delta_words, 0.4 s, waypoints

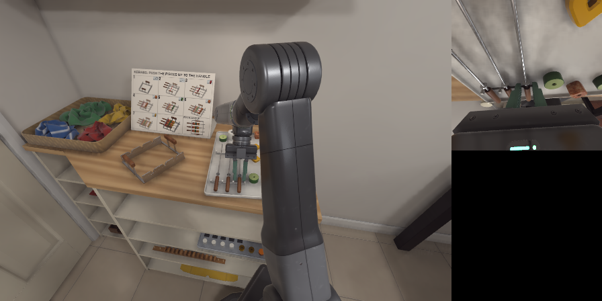R 51 527 493, -4 87 -50, 100 0 -9, 22. Base. Head 40 39. Camera 673, 0 63 78, 100 0 0

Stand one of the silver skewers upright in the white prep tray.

R right 0 tipaway 0 close 22 B500500500 E500500
